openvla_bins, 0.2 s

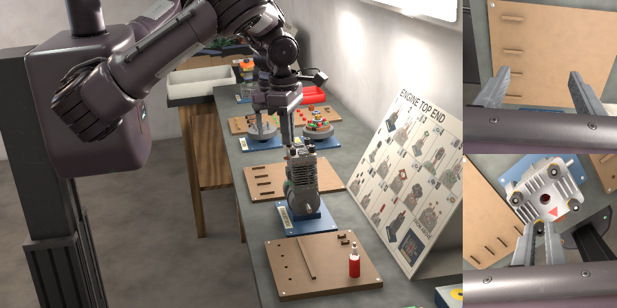R 133 -38 1223, 10 92 37, -42 38 -82, 11. L 122 -63 1456, 11 92 37, 99 -13 4, 69. Base. Camera 630, -11 -92 -38

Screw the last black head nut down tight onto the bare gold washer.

128 128 128 136 202 159 0 128 128 128 128 128 128 161 128 128 128
